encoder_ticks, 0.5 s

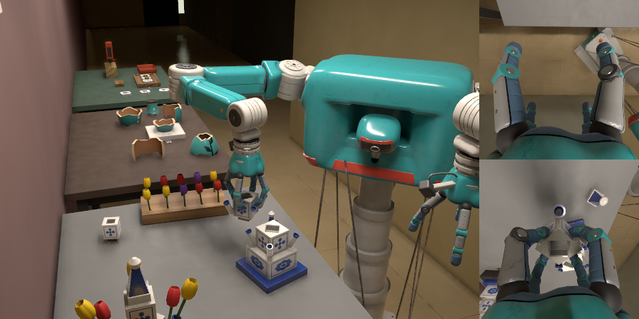R joints 78 64 -70 115 93 -88 -26, 416 -241 160, 0 -1 -100, -4 100 -1, 42, tips 0 -28 123, 28 0 123, 0 28 123, -28 0 123. L joints 90 52 -69 83 -82 97 -39, 521 218 249, 0 0 -100, 0 -100 0, 126, tips 0 73 123, 73 0 123, 0 -73 123, -73 0 123. Torso joints 455. Base. Camera 1273 175 679, -82 -41 -40, -45 89 0
2933,2781,1250,3355,3101,1051,1754,42,0,-28,123,28,0,123,0,28,123,-28,0,123,3076,2639,1262,2997,1118,3153,1606,126,0,73,123,73,0,123,0,-73,123,-73,0,123,455,0,0,2048

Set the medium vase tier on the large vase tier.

3018,2628,1266,3239,3129,991,1656,28,0,-11,116,5,0,113,0,3,113,-4,0,113,3076,2639,1262,2997,1118,3152,1606,126,0,73,123,73,0,123,0,-73,123,-73,0,123,455,0,0,2048
